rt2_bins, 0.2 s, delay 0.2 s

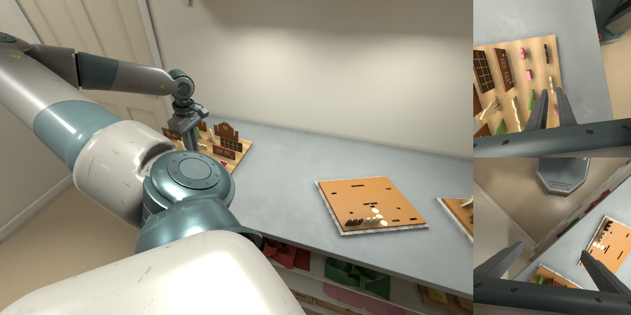R 601 -25 300, 0 0 -100, 0 100 0, 128. L 126 656 117, 0 0 -100, -74 -68 0, 18. Base. Head 69 43. Camera 83 80 604, 26 68 -68, 93 -36 0

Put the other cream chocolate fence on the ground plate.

0 128 128 128 128 128 128 0 128 128 107 128 128 128 219 128 128 128 128 128
